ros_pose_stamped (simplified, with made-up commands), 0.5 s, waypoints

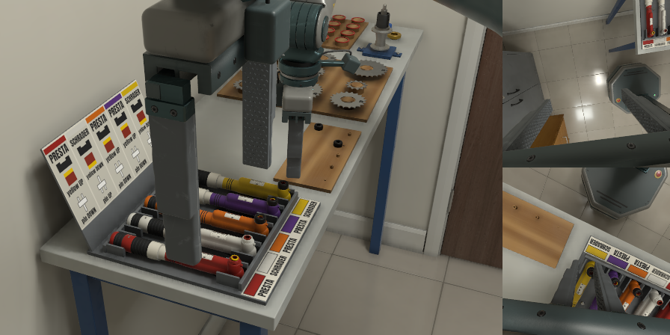R 483 -60 932, 1 1 -100, -30 95 0, 27. L 360 499 1252, 0 0 -100, 0 -100 0, 128. Base. Camera 179 886 1542, 32 -79 -53, -92 -38 1
right_pose: {position: {x: 0.4828, y: -0.0597, z: 0.9318}, orientation: {x: -0.151, y: 0.989, z: 0.002, w: 0.003}}
right_gripper: {position: 0.0272}
left_pose: {position: {x: 0.3600, y: 0.4992, z: 1.2523}, orientation: {x: 1.000, y: 0.000, z: -0.001, w: 0.001}}
left_gripper: {position: 0.1280}
base: {forward: 0.0000, left: 0.0000, turn_left: 0.000}

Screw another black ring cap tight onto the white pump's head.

right_pose: {position: {x: 0.4689, y: -0.2003, z: 0.9317}, orientation: {x: -0.576, y: 0.818, z: -0.001, w: 0.000}}
left_pose: {position: {x: 0.3599, y: 0.4995, z: 1.2523}, orientation: {x: 1.000, y: 0.000, z: -0.001, w: 0.000}}
base: {forward: 0.0000, left: 0.0001, turn_left: 0.000}
